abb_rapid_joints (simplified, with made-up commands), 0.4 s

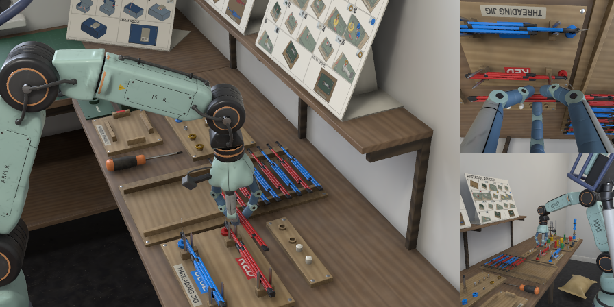R joints 15 2 97 5 65 -78, 459 -100 103, 6 0 -100, 46 89 3, 17, tips 0 -14 146, 12 6 145, -18 11 147. Torso joints 25. Base. Camera 73 -1149 952, 29 80 -53, 93 -36 -4
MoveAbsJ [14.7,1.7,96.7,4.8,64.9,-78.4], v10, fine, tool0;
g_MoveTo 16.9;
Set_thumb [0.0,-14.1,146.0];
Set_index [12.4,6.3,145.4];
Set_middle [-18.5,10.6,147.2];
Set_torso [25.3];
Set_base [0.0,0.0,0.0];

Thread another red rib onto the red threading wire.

MoveAbsJ [20.6,3.7,96.5,6.2,63.1,-83.2], v150, fine, tool0;
g_MoveTo 2.2;
Set_thumb [0.0,-12.3,145.0];
Set_index [9.4,8.3,145.4];
Set_middle [-11.3,5.2,143.6];
Set_base [-0.1,0.0,0.0];
